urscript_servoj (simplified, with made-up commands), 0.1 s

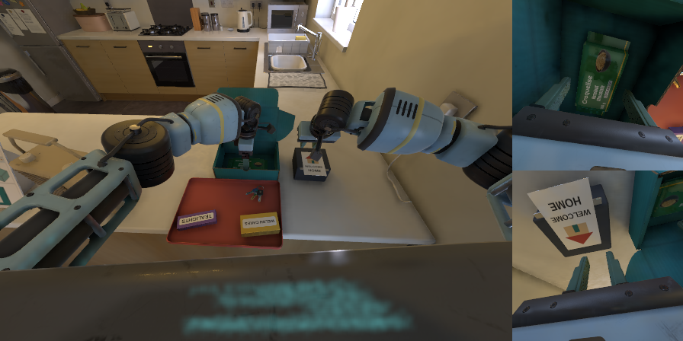R joints 92 43 -86 104 -122 79 -110, 547 -213 136, 49 -5 -87, 10 99 0, 30. L joints 94 -6 -103 38 -84 79 -53, 576 2 46, 1 1 -100, -99 12 -1, 90. Torso joints 513. Base. Head -3 49. Camera 97 -5 525, 66 -4 -75, -6 -100 0
right: servoj([1.6111, 0.7527, -1.5055, 1.8232, -2.1274, 1.3852, -1.9275])
right: rq_move(185)
left: servoj([1.6387, -0.1062, -1.7893, 0.6625, -1.4725, 1.3740, -0.9190])
left: rq_move(46)
set_torso([0.513])
set_base([0.000, 0.000, 0.0000])
set_head([-0.0565, 0.8538])

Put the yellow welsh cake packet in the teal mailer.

right: servoj([1.6102, 0.7523, -1.5059, 1.8215, -2.1272, 1.3841, -1.9283])
left: servoj([1.7013, -0.0842, -1.7662, 0.7123, -1.4507, 1.4294, -0.8978])
set_base([0.000, 0.000, -0.0001])
set_head([-0.0558, 0.8527])
